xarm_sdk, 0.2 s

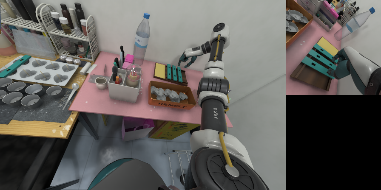R 476 -676 100, 8 -7 -99, 73 69 1, 17, tips 15 24 124, 15 69 126, 6 44 74, -10 40 66, -21 39 60. Base. Head -38 36. Camera 229 -59 430, 39 -49 -78, -57 -79 21
arm.set_servo_cartesian([475.7, -675.7, 99.7, 179.5, 6.4, 133.3])
arm.set_gripper_position(150)
arm.move_thumb(15.4, 24.5, 124.1)
arm.move_index(15.2, 69.2, 125.6)
arm.move_middle(6.4, 43.7, 74.0)
arm.move_ring(-9.6, 39.9, 65.7)
arm.move_little(-21.3, 39.3, 59.8)
base.move(0.0, 0.0, 0.0)
head.move(-37.9, 36.0)

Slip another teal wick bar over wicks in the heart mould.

arm.set_servo_cartesian([464.8, -682.9, 69.8, 179.7, 5.3, 134.4])
arm.set_gripper_position(151)
arm.move_thumb(15.5, 24.3, 124.1)
arm.move_index(15.1, 68.9, 125.6)
arm.move_middle(6.2, 43.0, 73.7)
arm.move_ring(-9.6, 39.8, 65.0)
arm.move_little(-21.1, 39.3, 60.0)
base.move(0.1, 0.1, 0.0)
